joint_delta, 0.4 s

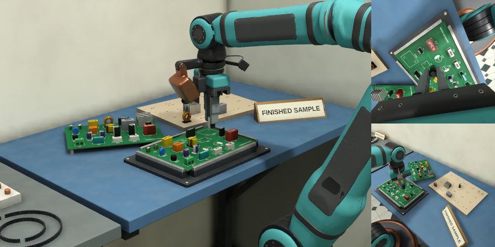R joints 6 -31 131 -1 80 -72, 338 -33 96, 0 -1 -100, -91 41 -1, 17. Base. Camera -585 1161 601, 61 -72 -33, -77 -64 -1

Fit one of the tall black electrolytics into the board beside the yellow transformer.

R415476516507511396494 B500500500
